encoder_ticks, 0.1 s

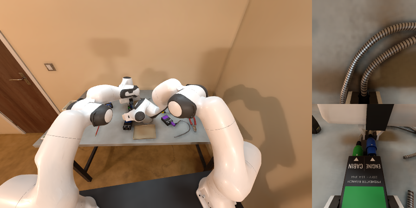R joints 32 42 5 93 -121 18 -50, 658 99 873, 78 26 -57, 31 -95 0, 60. L joints 18 59 -1 55 -2 66 -144, 808 129 873, 0 3 -100, 30 -95 -3, 13. Camera -78 -12 1528, 79 -11 -61, -13 -99 0
2413,2528,2101,3107,673,2258,1475,60,2251,2720,2042,2679,2031,2801,404,13

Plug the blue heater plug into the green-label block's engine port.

2413,2529,2100,3107,675,2258,1472,50,2269,2698,2016,2718,2055,2785,398,0
